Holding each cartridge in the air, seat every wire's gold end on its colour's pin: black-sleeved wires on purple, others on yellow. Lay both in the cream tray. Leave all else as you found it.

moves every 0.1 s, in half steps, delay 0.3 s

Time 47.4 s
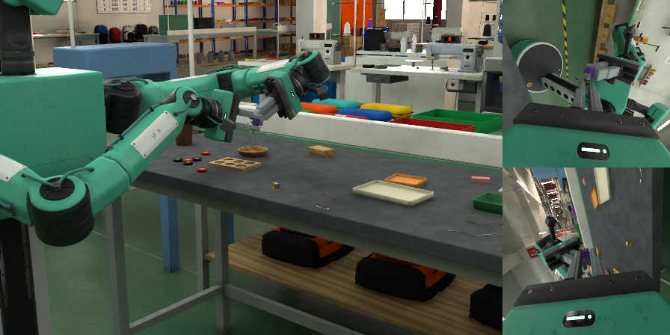C515 R502574622575526560479597485016e416593514 L499575628431550447461413469008e479565728

L522478538460522486526
L522482531444528479500
L520490523430530474500
L519496514424528471500
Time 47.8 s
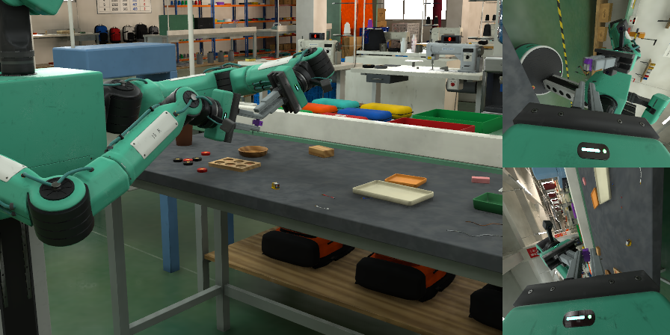C515 R502574622575526561479597485016e416593514 L502572634431548446458412476008e477564729

L519502507424526471500
R497498499506502506500 L517508501423524469500
R498498501515504512500e501512509 L516512495423518469500
R498498501525508520500 L512512492422514468500
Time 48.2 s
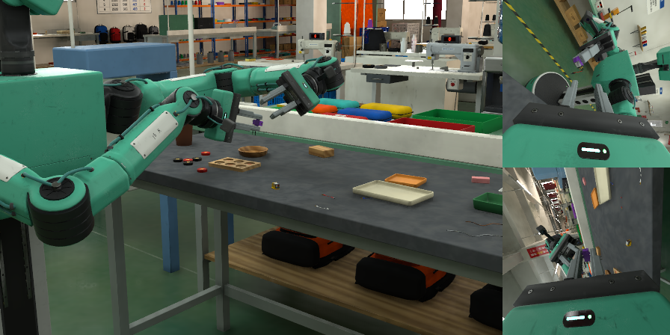C515 R502574622575526560479597485016e416593514 L508570639426530440441428537034e477564730

R498498501534512526500 L508512490422510468500
R498498501535514528500 L508514487422506468500
R498498501532514527500e500536529 L507516486420504469500
R498498501525510520500 L506514484419500467500
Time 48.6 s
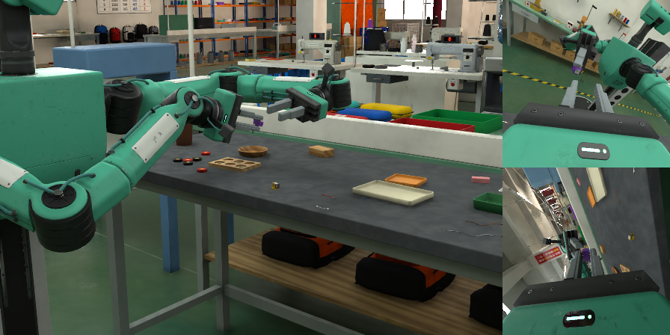C515 R503574622575526561467595500016e416596516 L512572638422512438437477575034e479566728

R498498501515506512500 L502514482422494468500
L495510477422490468500
L488506474424488468500
R497496499502500499500 L483500473435486473500
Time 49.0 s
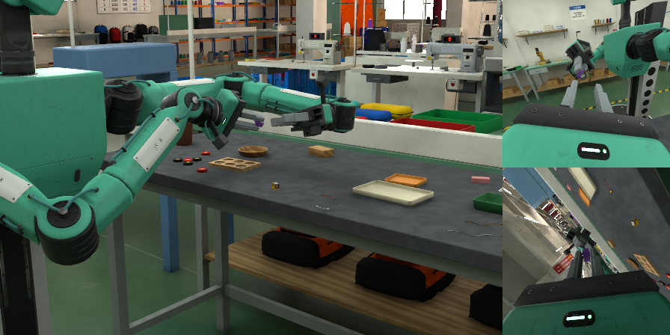C515 R503574622576526560452585523016e415604521 L514576635422492438441539570034e483569725

L475496473451488480500
L470492476473494489500
R496498501 L472490480491498497500
L483492489
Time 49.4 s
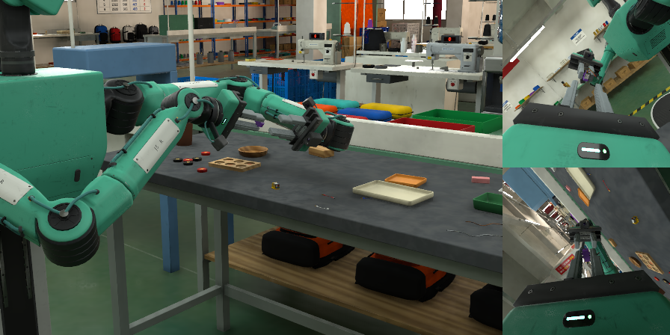C515 R503574622576526560451584525016e415606522 L511578629424476439449580533034e485571723

L493496497
R497498499
L497498499
hold
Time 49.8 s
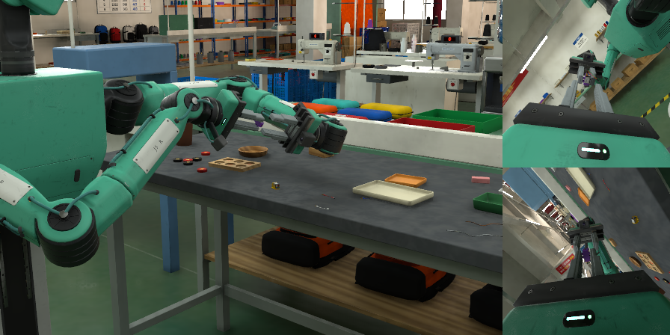C515 R503574622576526560452584525016e415606523 L507576626424473440451584525034e484571723

hold
hold
hold
hold
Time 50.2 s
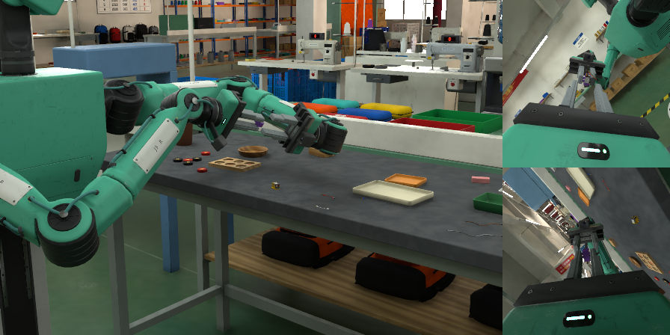C515 R503574622576526560452584525016e415606522 L507576626424474440451583525034e484571723

hold
hold
hold
hold
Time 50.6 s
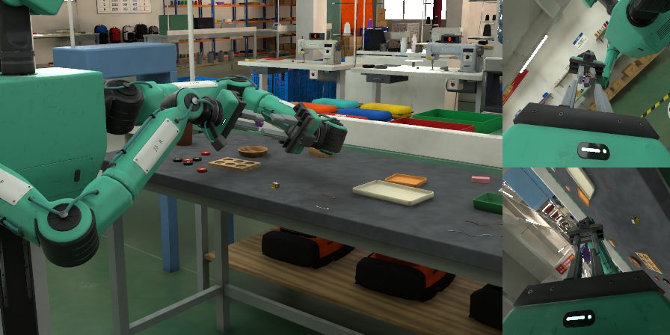C515 R503574622576526560452584525016e415606522 L507576626424474440451583525034e484571723

hold
L494496499
L491496497
L487494492
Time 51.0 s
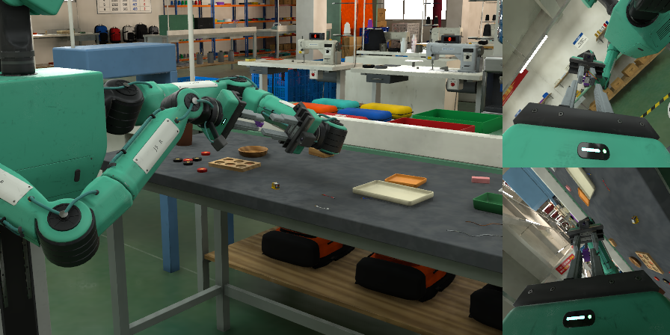C515 R503574622576526560452584525016e415606522 L507576626424474440451583525034e484571723

L485492491
L483492492
L485494491
L488496493
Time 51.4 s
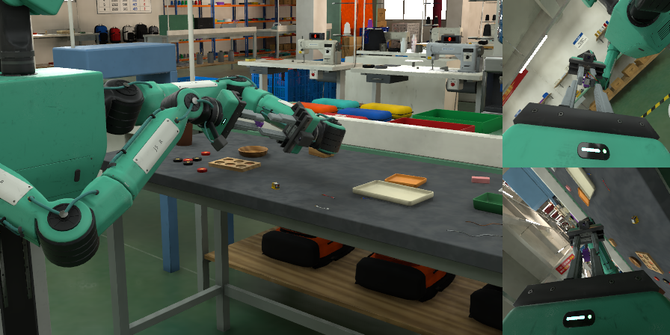C515 R503574622576526560452584525016e415606522 L506576625424474440451583525034e484571723

L492496495500500500467
hold
hold
hold
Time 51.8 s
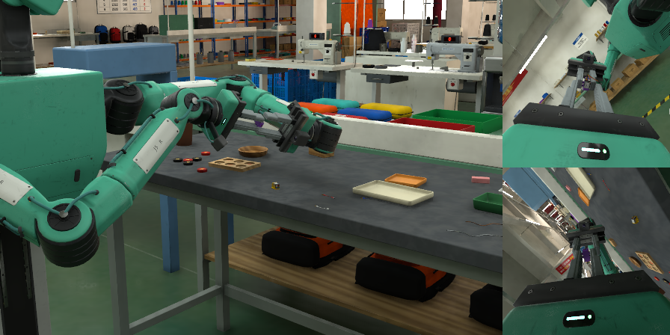C515 R503574622576526560452584525016e415606522 L503575623424474440451583525034e484570723

hold
hold
hold
hold
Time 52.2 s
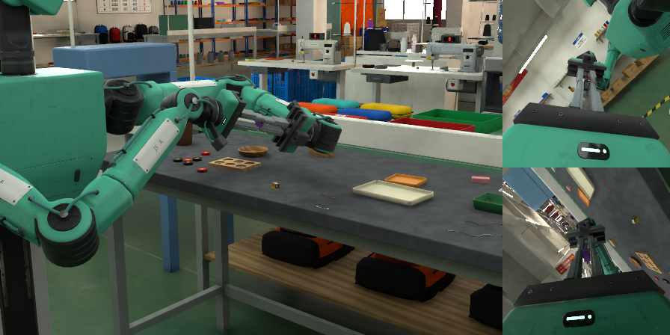C515 R503574622576526560452584525016e415606522 L503575623424474440451583525011e484570723

hold
hold
hold
hold
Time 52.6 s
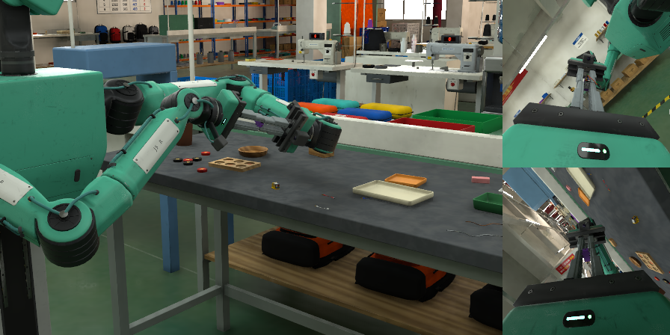C515 R503574622576526560452584525016e415606522 L503575623424474440451583525011e484570723

hold
hold
hold
hold
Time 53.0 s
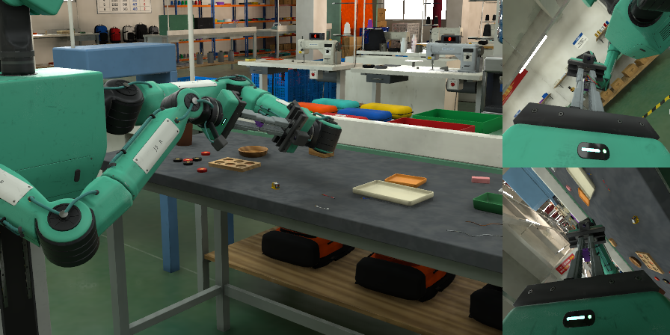C515 R503574622576526560452584525016e415606522 L503575623424474440451583525011e484570723

hold
hold
hold
hold
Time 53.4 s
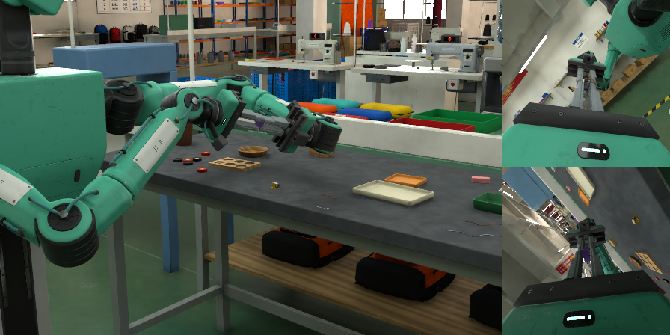C515 R503574622576526560452584525016e415606522 L503575623424474440451583525011e484570723

hold
hold
hold
hold
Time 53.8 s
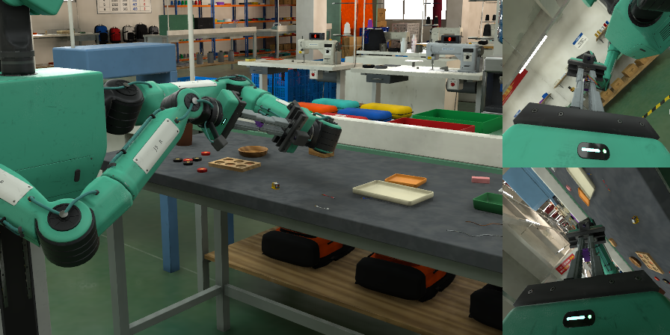C515 R503574622576526560452584525016e415606522 L503575623424474440451583525011e484570723

hold
hold
R497498499500500500520
hold
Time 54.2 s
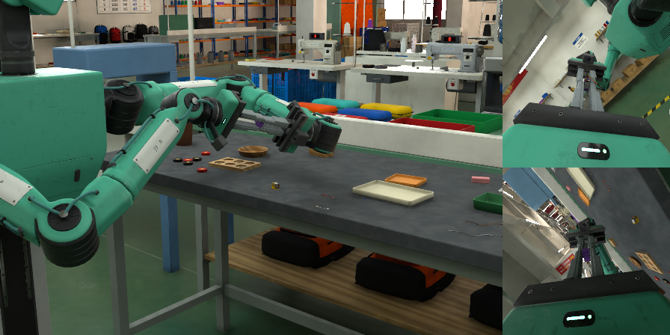C515 R503574622576526560452584525016e415606522 L503575623424474440451583525011e484570723

hold
hold
L498498501
L509502511
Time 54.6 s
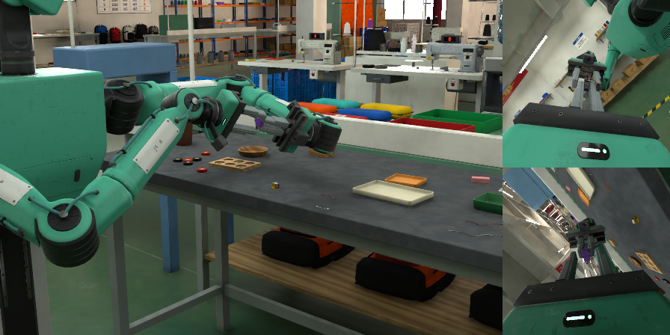C515 R503574622576526560452584525036e415606522 L503575623425473440451583525011e484570723

L529508522502500496500
L556520531511500488500
L574528533519500478500
L578528528526500471500
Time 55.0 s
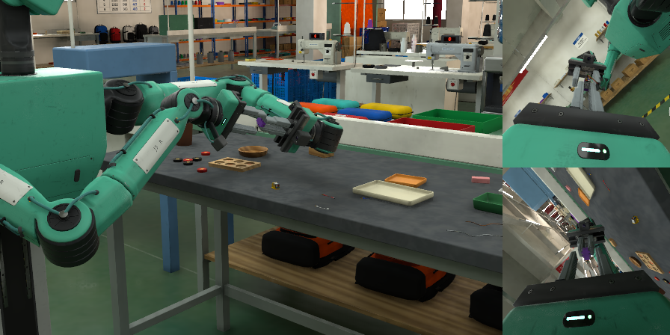C515 R503574622576526560452584525036e415606522 L504575624425474440451583525011e484570723

L574526521532500465500e534510464
L568522516534500461500e533502462
L561520513536500460500
L557520511536500460500
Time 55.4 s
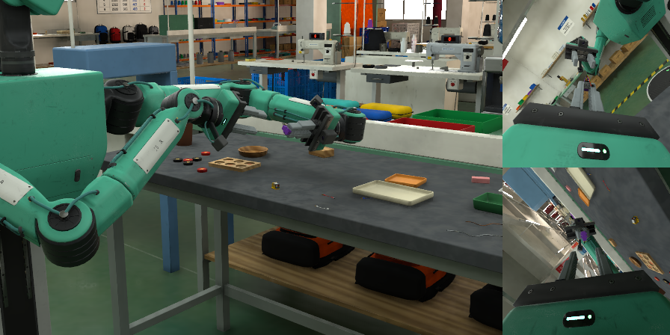C515 R503574622576526560452584525036e415606522 L522582631422497438466586539011e488573719

L556520509534498461500
L556520509534498461500
L553520508536498460500
L553518508536498460500
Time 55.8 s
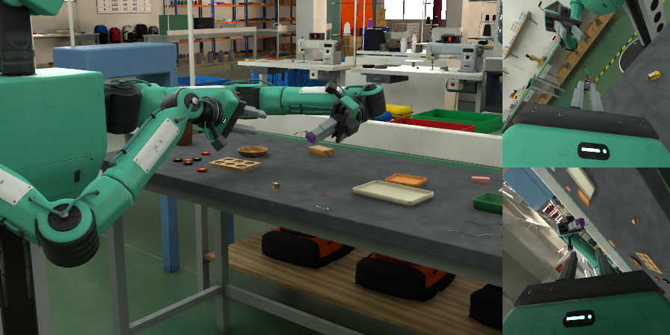C515 R503574622576526560452584525036e415606522 L536587634427536442490579561011e494573711

L553518508533498459500
L555520507533498459500
L556522509535498458500
L558524508535498458500
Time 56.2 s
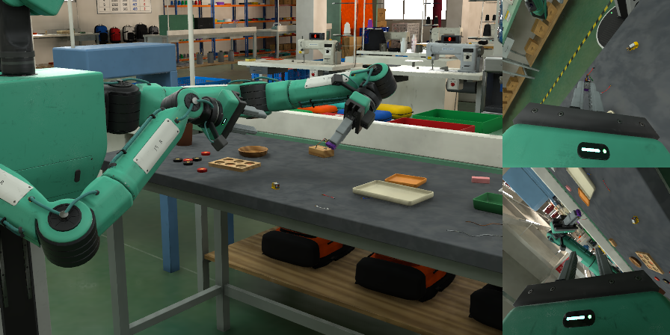C515 R503574622576526560452584525036e415606522 L549592637443569455509560579011e499572704

L558528508533496459500
L562534507533496459500
L563540509533498459500
L558550505528498463500e509500485
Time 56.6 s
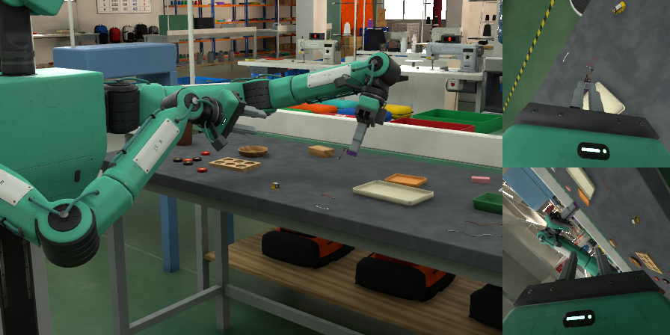C515 R503574622576526560452584525036e415606522 L562598639468591475522533592010e502570699

L547556503523498469500e507502488
L529546500514500481500
L511534498
L502518499
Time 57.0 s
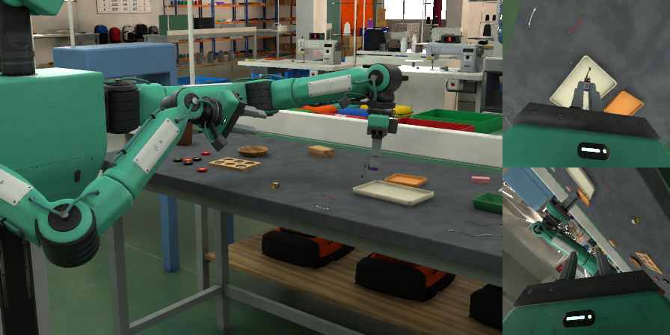C515 R503574622576526560452584525036e415606523 L574607640492600494525508597010e503569695

hold
hold
hold
hold
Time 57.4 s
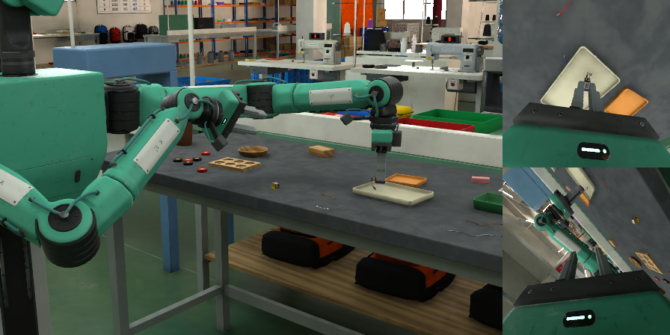C515 R503574622576526560452584525036e415606523 L579615640500600500525500597010e504571694

hold
hold
hold
hold
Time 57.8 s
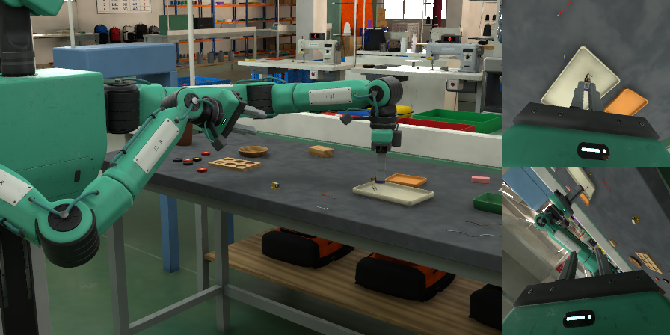C515 R503574622576526560452584525036e415606523 L579615640500600500525500597010e504571695

hold
hold
hold
hold
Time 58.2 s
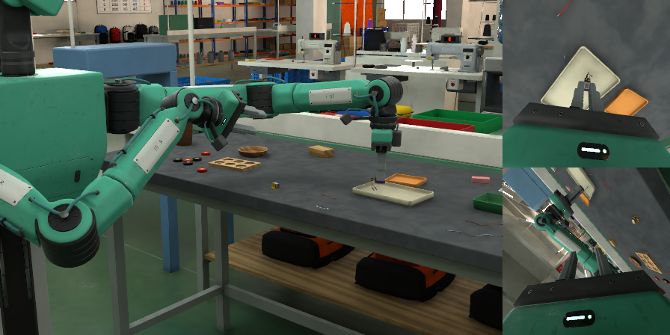C515 R503574622576526560452584525036e415606523 L579615640500600500525500597010e504571695

hold
hold
hold
hold
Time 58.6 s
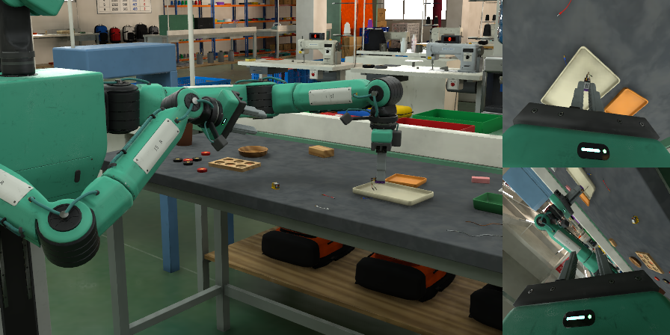C515 R503574622576526560452584525036e415606522 L579615640500600500525500597010e504571695

hold
hold
hold
hold
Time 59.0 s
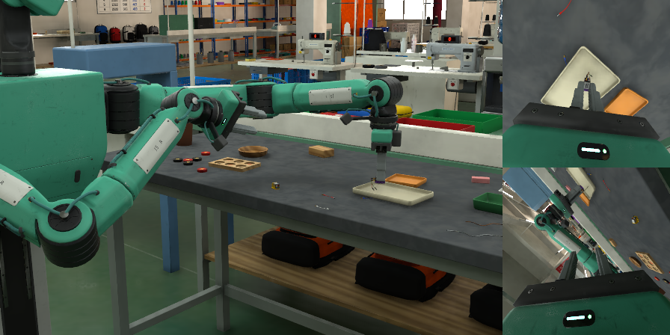C515 R503574622576526560452584525036e415606522 L579615640500600500525500597010e504571695

hold
hold
hold
hold
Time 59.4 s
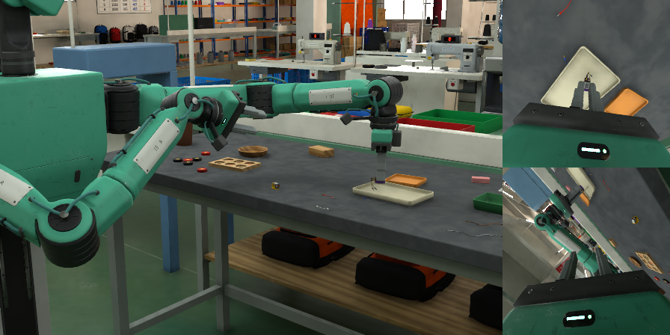C515 R503574622576526560452584525036e415606522 L579615640500600500525500597010e504571695

hold
hold
hold
hold
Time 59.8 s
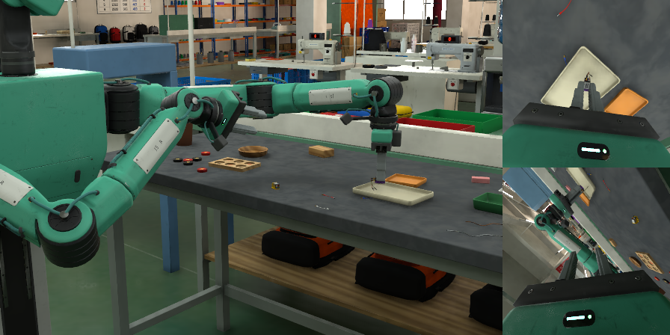C515 R503574622576526560452584525036e415606522 L579615640500600500525500597010e504571695

hold
hold
hold
hold
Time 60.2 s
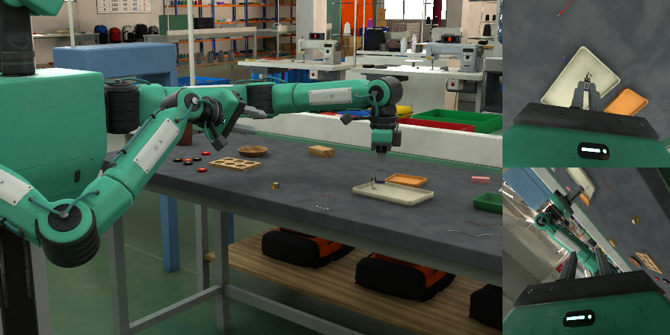C515 R503574622576526560452584525036e415606523 L579615640500600500525500597010e504571695

hold
hold
hold
hold
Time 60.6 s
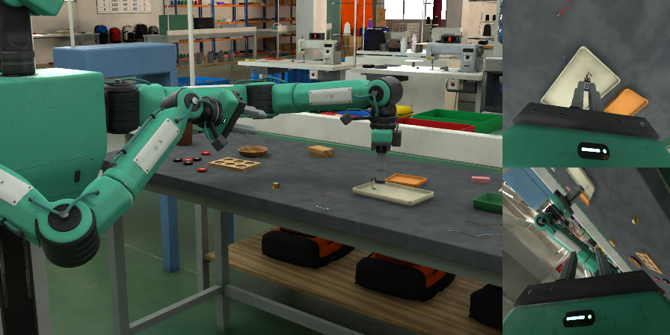C515 R503574622576526560452584525036e415606523 L579615640500600500525500597010e504571695

hold
hold
hold
hold
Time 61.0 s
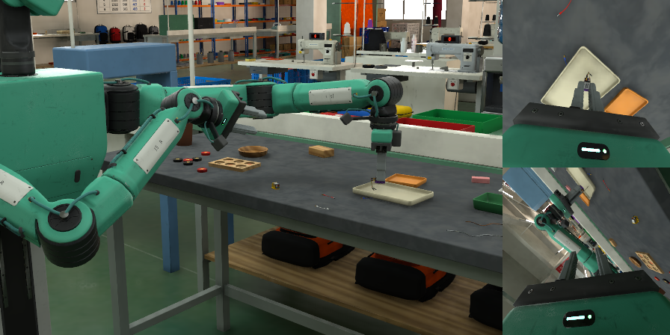C515 R503574622576526560452584525036e415606522 L579615640500600500525500597010e504571695

hold
hold
hold
hold
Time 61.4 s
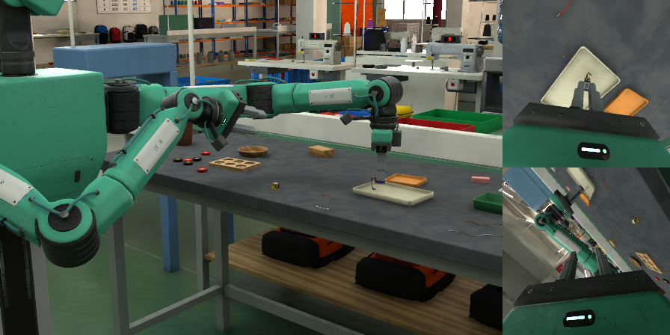C515 R503574622576526560452584525036e415606522 L579615640500600500525500597010e504571695

hold
L497498499
L503504498
L511512495
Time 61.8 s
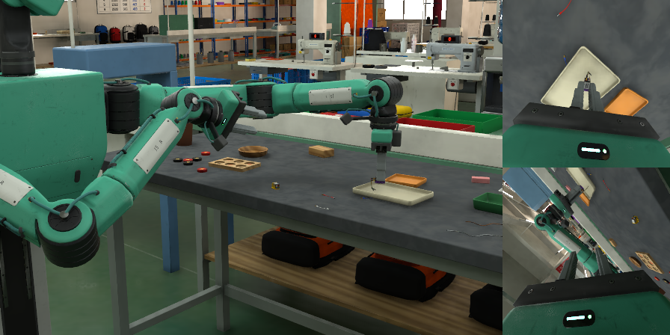C515 R503574622576526560452584525036e415606522 L579615640500600500525500597010e504571695

L514518493499498498500
L514520493
L509516496500500500500
L503512498
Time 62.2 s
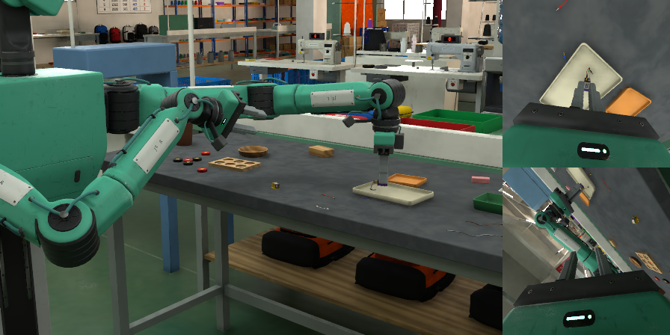C515 R503574622576526560452584525036e415606522 L581617640500600500525500597010e504571693

L499508498
L497506499
hold
hold
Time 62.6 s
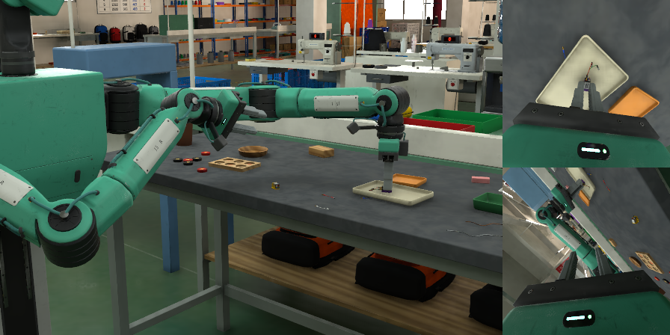C515 R503574622576526560452584525036e415606523 L583620639500600500525500597010e506572690

hold
hold
hold
hold
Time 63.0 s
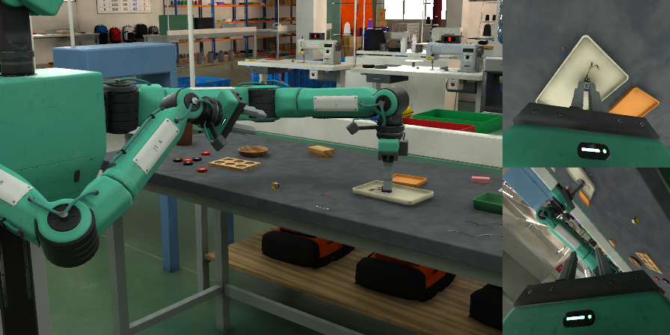C515 R503574622576526560452584525036e415606523 L583620639501600500525500597010e506572691

hold
L497504499500500500516
L497498499
L498480501
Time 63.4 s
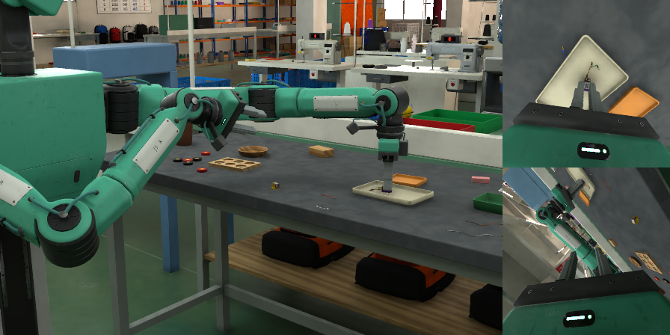C515 R503574622576526560452584525036e415606523 L583620639501600500525500597010e506572690

L497458499498494501500
L494448499500470500500
L495450496500442500500
L495456492500424500500
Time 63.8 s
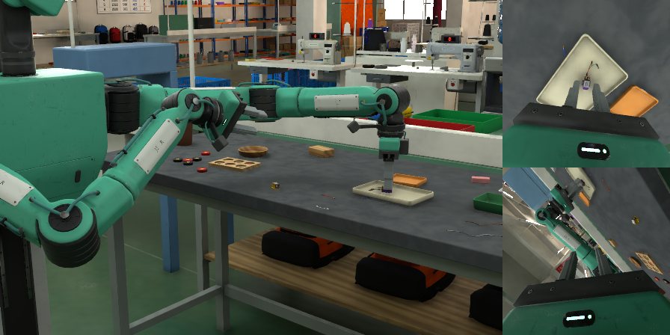C515 R503574622576526560452584525036e415606523 L583618639500600500524500597026e506572690

L492464491501414502500
L490472488501410502500
L488478482500410500500
L486486478500410500500
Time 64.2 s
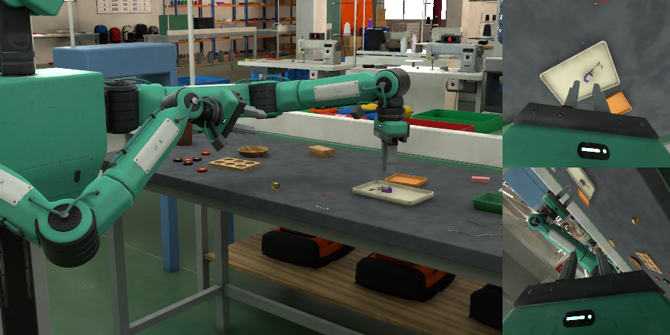C515 R503574622576526560452584525036e415606523 L582609638500600500478500597026e506570689

L485492477500410500500
L485498477500410500500
L486500478500410500500e505498492
L486504478500410500500
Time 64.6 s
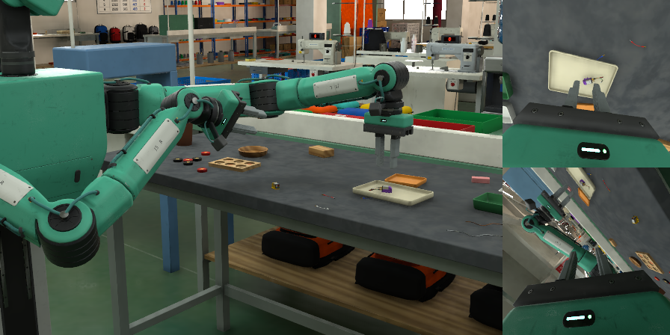C515 R503574622576526560452584525036e415606523 L581605634500600500426500567026e507569688

L485508477498410501500
L486514478499410503500
L487518480501412502500
L487524484502422499500
